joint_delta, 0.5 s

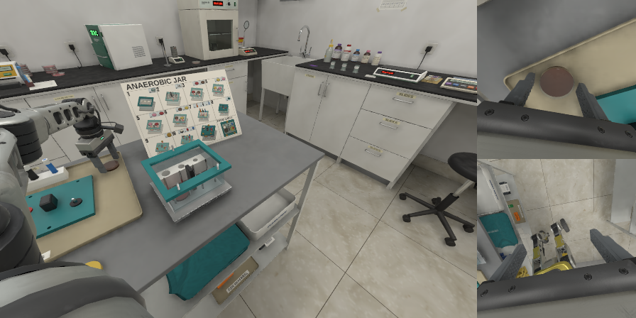R joints 140 57 -100 108 -53 111 -107, 330 -249 360, 0 0 -100, -29 -96 0, 110. L joints 73 77 -91 33 -77 77 -105, 321 720 24, 0 0 -100, -87 -50 0, 72. Torso joints 416. Base. Camera 115 43 451, 68 39 -62, 50 -86 0

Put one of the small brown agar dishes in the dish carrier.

L490496500493508494496484 B500500500
